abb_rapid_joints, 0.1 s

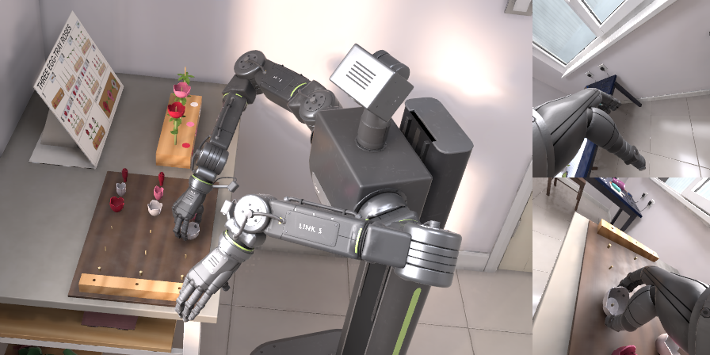R joints 54 76 -86 129 43 -38 32, 392 -214 30, 0 1 -100, 79 61 0, 41, tips 13 12 105, 20 66 105, 5 65 105, -8 33 55, -18 33 49. L joints -17 131 32 118 93 -65 74, 483 272 352, 0 0 -100, -94 -34 0, 81, tips 13 10 103, 18 -89 104, 3 -90 105, -11 -90 102, -24 -88 86. Torso joints 689. Base. Camera 726 1116 1402, -28 -71 -65, -95 29 10
T_ROB_R: MoveAbsJ [53.9,76.0,-86.4,129.5,43.0,-37.9,31.6], vmax, fine, tool0;
T_ROB_R: g_MoveTo 40.9;
T_ROB_R: Set_thumb [12.8,12.1,104.6];
T_ROB_R: Set_index [20.1,65.7,105.4];
T_ROB_R: Set_middle [5.0,65.5,105.1];
T_ROB_R: Set_ring [-8.4,33.4,55.0];
T_ROB_R: Set_little [-18.0,32.6,49.3];
T_ROB_L: MoveAbsJ [-17.5,131.0,32.3,118.3,92.6,-65.2,73.7], vmax, fine, tool0;
T_ROB_L: g_MoveTo 80.6;
T_ROB_L: Set_thumb [12.7,10.4,103.3];
T_ROB_L: Set_index [17.7,-89.0,104.2];
T_ROB_L: Set_middle [3.3,-89.5,105.2];
T_ROB_L: Set_ring [-10.5,-90.1,102.1];
T_ROB_L: Set_little [-23.7,-87.9,85.7];
Set_torso [689.1];
Set_base [0.0,0.0,0.0];

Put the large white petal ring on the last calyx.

T_ROB_R: MoveAbsJ [55.3,76.9,-85.7,130.9,45.4,-39.2,30.7], vmax, fine, tool0;
T_ROB_R: g_MoveTo 25.2;
T_ROB_R: Set_thumb [12.8,20.1,103.6];
T_ROB_R: Set_index [19.1,60.7,104.4];
T_ROB_R: Set_middle [4.9,61.6,103.8];
T_ROB_R: Set_ring [-8.4,33.4,52.0];
T_ROB_R: Set_little [-17.0,32.4,47.6];
Set_base [0.0,-0.1,0.0];
